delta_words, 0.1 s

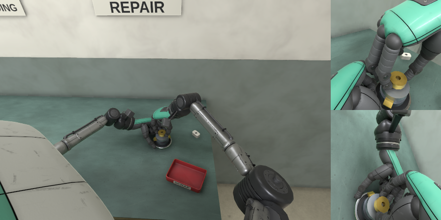R -25 623 576, 2 100 0, -81 1 58, 24, tips 15 26 124, 24 66 126, 6 65 125, -10 40 65, -21 40 58. L -37 673 580, 57 71 -42, -59 0 -81, 47, tips 15 -6 124, 15 -91 126, 6 -45 63, -10 -43 56, -22 -42 51. Base. Camera 687, -1 66 75, 100 2 0

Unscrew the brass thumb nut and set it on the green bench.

R left 1 up 1 near 1 ccw 25 tipleft 1 close 16t500513496i499490497m500494498r500500497l501500498 L left 1 away 1 close 15t502473497i501527499m500500501r500501500l500500500 B500500500
